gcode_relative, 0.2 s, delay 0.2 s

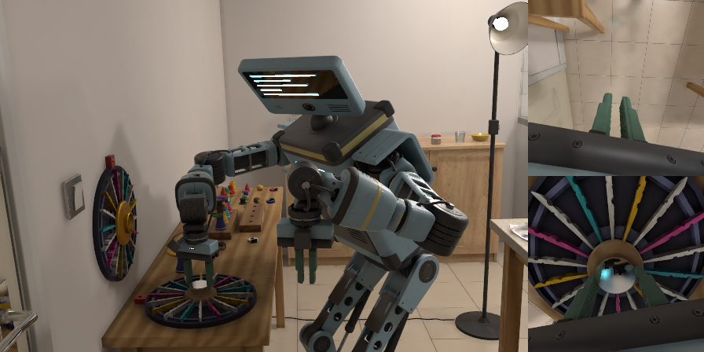R 551 25 59, -1 0 -100, 63 -77 0, 55. L 457 463 214, 0 0 -100, -77 64 0, 13. Base. Camera 979 1383 678, -42 -88 -23, -90 44 -5

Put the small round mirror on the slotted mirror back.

T1 G91 G1 X0.1 Y0.1 Z-5.6 A0.0 B0.0 C0.0 S51.5
